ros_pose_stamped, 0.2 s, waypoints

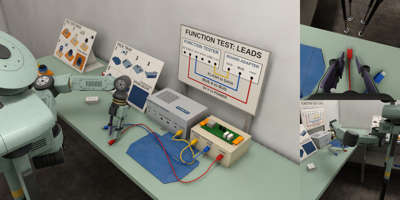R 553 29 49, -35 -8 -93, -23 97 0, 31. Base. Camera -49 -868 909, 58 62 -53, 73 -68 0
pose: {position: {x: 0.5533, y: 0.0295, z: 0.0494}, orientation: {x: 0.116, y: -0.977, z: 0.021, w: 0.180}}
gripper: {position: 0.0312}
base: {forward: 0.0000, left: 0.0000, turn_left: 0.000}

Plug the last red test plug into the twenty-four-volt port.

pose: {position: {x: 0.5477, y: 0.0279, z: 0.0334}, orientation: {x: 0.109, y: -0.977, z: 0.022, w: 0.180}}
base: {forward: -0.0001, left: 0.0001, turn_left: 0.000}
